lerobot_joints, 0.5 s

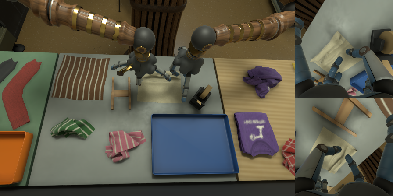R joints 42 72 -116 117 67 -77 -88, 481 -106 100, -10 1 -99, -98 19 10, 24, tips 0 -25 178, 143 0 159, 0 19 179, -144 0 159. L joints 49 57 -109 119 57 -93 -15, 470 101 104, -8 0 -100, 0 100 0, 22, tips 0 22 179, 139 0 161, 0 -20 179, -144 0 159. Torso joints 478. Base. Camera 890 -125 800, -37 7 -93, 1 100 7
{"right_j1.pos": 42.3, "right_j2.pos": 71.8, "right_j3.pos": -116.1, "right_j4.pos": 116.7, "right_j5.pos": 67.1, "right_j6.pos": -77.0, "right_j7.pos": -88.4, "right_grip.pos": 12, "right_thumb_x.pos": 0.0, "right_thumb_y.pos": -24.6, "right_thumb_z.pos": 178.4, "right_index_x.pos": 143.5, "right_index_y.pos": 0.0, "right_index_z.pos": 158.6, "right_middle_x.pos": 0.1, "right_middle_y.pos": 19.4, "right_middle_z.pos": 178.6, "right_ring_x.pos": -143.5, "right_ring_y.pos": -0.2, "right_ring_z.pos": 158.5, "left_j1.pos": 48.9, "left_j2.pos": 57.1, "left_j3.pos": -108.8, "left_j4.pos": 119.0, "left_j5.pos": 57.0, "left_j6.pos": -92.6, "left_j7.pos": -14.7, "left_grip.pos": 11, "left_thumb_x.pos": 0.0, "left_thumb_y.pos": 22.2, "left_thumb_z.pos": 178.6, "left_index_x.pos": 139.3, "left_index_y.pos": -0.1, "left_index_z.pos": 160.9, "left_middle_x.pos": -0.3, "left_middle_y.pos": -19.8, "left_middle_z.pos": 179.0, "left_ring_x.pos": -144.5, "left_ring_y.pos": -0.2, "left_ring_z.pos": 159.0, "t1.pos": 478.4, "forward.pos": 0.0, "left.pos": 0.0, "turn_left.pos": 0.0}

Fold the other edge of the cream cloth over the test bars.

{"right_j1.pos": 42.8, "right_j2.pos": 70.7, "right_j3.pos": -114.5, "right_j4.pos": 115.8, "right_j5.pos": 64.9, "right_j6.pos": -78.4, "right_j7.pos": -78.8, "right_grip.pos": 12, "right_thumb_x.pos": 0.0, "right_thumb_y.pos": -24.7, "right_thumb_z.pos": 178.4, "right_index_x.pos": 143.3, "right_index_y.pos": 0.0, "right_index_z.pos": 158.7, "right_middle_x.pos": 0.1, "right_middle_y.pos": 18.6, "right_middle_z.pos": 178.9, "right_ring_x.pos": -143.1, "right_ring_y.pos": -0.2, "right_ring_z.pos": 158.9, "left_j1.pos": 48.7, "left_j2.pos": 54.4, "left_j3.pos": -106.0, "left_j4.pos": 117.7, "left_j5.pos": 54.3, "left_j6.pos": -95.0, "left_j7.pos": -2.8, "left_grip.pos": 12, "left_thumb_x.pos": 0.0, "left_thumb_y.pos": 22.4, "left_thumb_z.pos": 178.6, "left_index_x.pos": 139.8, "left_index_y.pos": -0.1, "left_index_z.pos": 160.4, "left_middle_x.pos": -0.3, "left_middle_y.pos": -19.5, "left_middle_z.pos": 178.6, "left_ring_x.pos": -146.6, "left_ring_y.pos": -0.3, "left_ring_z.pos": 156.9, "t1.pos": 478.4, "forward.pos": 0.0, "left.pos": 0.0, "turn_left.pos": 0.0}
